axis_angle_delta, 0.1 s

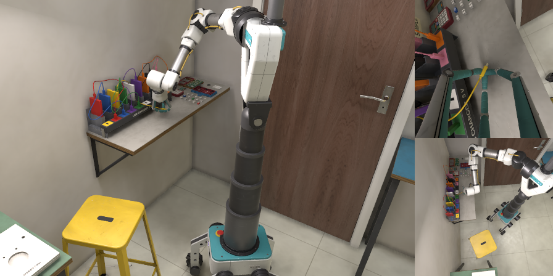R 369 -543 851, -9 -55 -83, 0 83 -55, 3, tips 0 -11 199, 4 5 198, -4 5 198. Base. Camera 324 1204 1737, -10 -85 -52, -100 9 4

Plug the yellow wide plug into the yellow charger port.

position: 0.7 0.3 3.9; rotation: 0.48 -0.77 -0.41 6.2; gripper: 1.5; thumb: 0.0 1.9 -0.7; index: -1.8 -1.6 -1.0; middle: 1.6 -1.5 -0.9
base: 0.0 0.0 0.0
